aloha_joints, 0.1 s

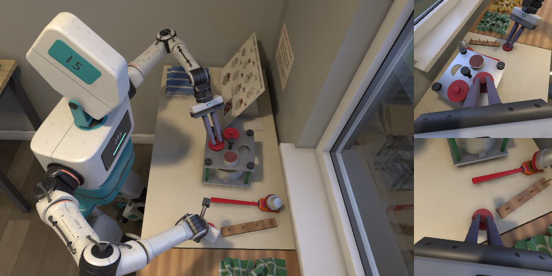R joints 112 34 -131 100 -62 39 151, 493 -99 25, 11 39 -91, 97 -26 0, 18. L joints 111 76 -98 129 96 -60 8, 443 204 179, 43 -42 -80, -71 -70 -1, 18. Torso joints 254. Base. Camera 558 -571 1172, -12 61 -78, 97 25 5
[1.933, 1.330, -1.711, 2.243, 1.675, -1.050, 0.147, 0.14, 1.954, 0.599, -2.284, 1.745, -1.083, 0.673, 2.642, 0.14, 0.254, 0.000, 0.000, 0.000]

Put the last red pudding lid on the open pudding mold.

[1.943, 1.305, -1.699, 2.227, 1.697, -1.092, 0.156, 0.24, 1.958, 0.601, -2.283, 1.746, -1.082, 0.676, 2.643, 0.00, 0.253, 0.000, 0.000, 0.000]
